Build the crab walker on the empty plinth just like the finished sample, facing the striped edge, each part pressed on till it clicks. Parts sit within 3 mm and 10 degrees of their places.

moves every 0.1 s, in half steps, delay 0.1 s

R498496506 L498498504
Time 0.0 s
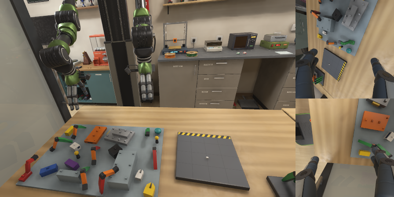C529 R413581403500600500503500400126t500425646i512574647m488574647e397496466 L497573382502588452497548588126t500575645i512426647m488426647e494510481

B502502501
B506505504
R500498504 B512511508
B518517513
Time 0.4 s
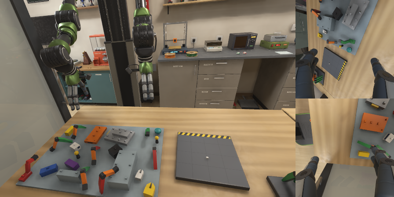C529 R415581402500600500504500400126t500425646i512574647m488574647e398496465 L499572382502588452497548588126t500575645i512426647m488426647e495510480

B524523517
L510502498 B529528521
B534533524
B538537527
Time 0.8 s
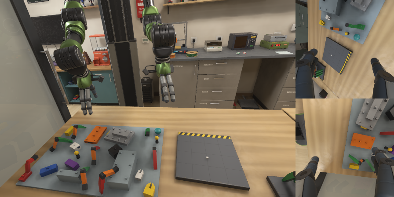C529 R434582390500600500509500400126t500425646i512574647m488574647e412495453 L520573374505588452492548587126t500575645i512426647m488426647e508510473

B541540530
B544543532
B546545534
B548547535
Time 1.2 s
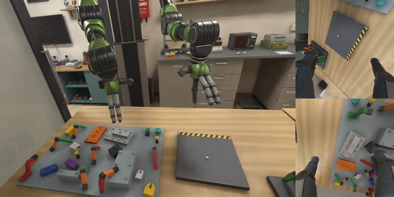C529 R468581374500600500518500402126t500425646i512574647m488574647e440496435 L555573366509588453484548586126t500575645i512426647m488426647e533510464

B549548536
B549548536
B548548535
B547546534
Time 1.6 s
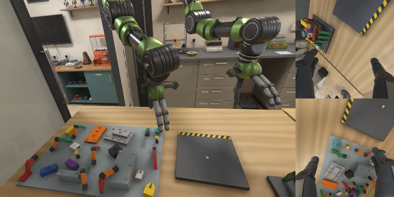C529 R510582358500600500529500404126t500425646i512574647m488574647e474496417 L597573360514588454475548584126t500575645i512426647m488426647e565510455

B545544533
B543541531
B539538528
B535534525
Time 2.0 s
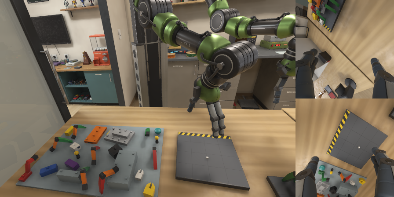C529 R549582348500600500538500407126t500425646i512574647m488574647e508496403 L635573358518588456467548581126t500575645i512426647m488426647e594510450

B530529522
B526524518
B520519514
B514514510
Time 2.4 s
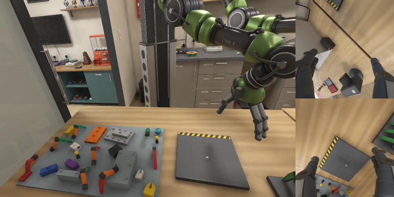C529 R575582344499600500543500410126t500425646i512574647m488574647e532496396 L660573359520588457462548579126t500575645i512426647m488426647e615511448

B508508506
hold
hold
hold
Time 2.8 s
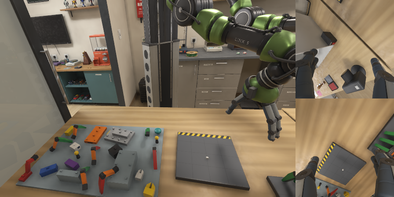C529 R581582343500600500545500410126t500425646i512574647m488574647e539496394 L666573359521588457461548579126t500575645i512426647m488426647e621511448

hold
hold
hold
hold
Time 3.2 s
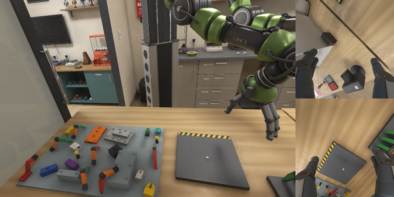C529 R580581343500600500545500410126t500425646i512574647m488574647e540496393 L665573359521588457461548579126t500575645i512426647m488426647e621510447

hold
hold
L499496523506504496500
L506494548513508490500
